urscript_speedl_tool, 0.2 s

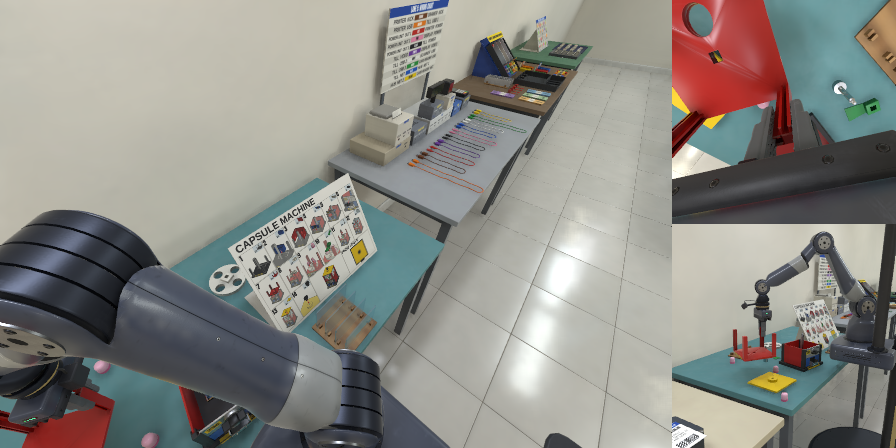R -485 615 146, 1 100 1, -28 0 96, 17. Base. Camera 1560, 0 70 72, 100 0 0

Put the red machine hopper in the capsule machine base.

speedl(in_tool([-0.125, 0.020, -0.143, -0.02, 0.01, -1.73]), a=5)
rq_move(242)
set_base([0.000, 0.000, 0.00])
